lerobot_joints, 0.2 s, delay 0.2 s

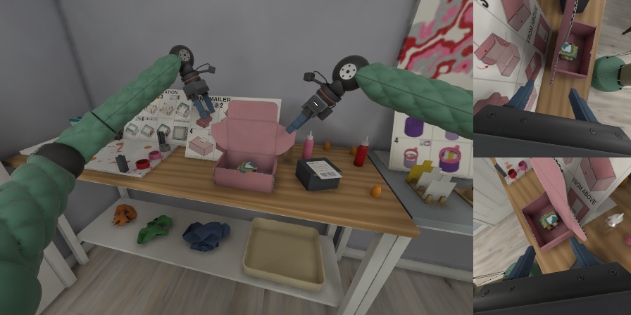R joints 96 38 -77 100 109 -70 -6, 796 -9 229, 9 59 -80, 94 -32 -13, 69. L joints 83 45 -53 82 101 -105 -49, 869 319 236, 0 -42 -91, -100 0 0, 69. Torso joints 481. Base. Camera 152 24 448, 85 21 -47, 24 -97 0
{"right_j1.pos": 96.2, "right_j2.pos": 37.9, "right_j3.pos": -77.3, "right_j4.pos": 99.6, "right_j5.pos": 108.5, "right_j6.pos": -70.0, "right_j7.pos": -6.3, "right_grip.pos": 63, "left_j1.pos": 83.2, "left_j2.pos": 45.3, "left_j3.pos": -53.2, "left_j4.pos": 82.2, "left_j5.pos": 101.0, "left_j6.pos": -105.2, "left_j7.pos": -49.5, "left_grip.pos": 63, "t1.pos": 480.8, "forward.pos": 0.0, "left.pos": 0.0, "turn_left.pos": 0.0}

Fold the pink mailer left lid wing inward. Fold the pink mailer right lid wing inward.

{"right_j1.pos": 88.8, "right_j2.pos": 38.8, "right_j3.pos": -70.9, "right_j4.pos": 90.3, "right_j5.pos": 117.2, "right_j6.pos": -71.1, "right_j7.pos": -38.7, "right_grip.pos": 63, "left_j1.pos": 83.2, "left_j2.pos": 45.4, "left_j3.pos": -53.2, "left_j4.pos": 82.2, "left_j5.pos": 101.0, "left_j6.pos": -105.2, "left_j7.pos": -49.5, "left_grip.pos": 63, "t1.pos": 480.3, "forward.pos": 0.0, "left.pos": 0.0, "turn_left.pos": 0.0}
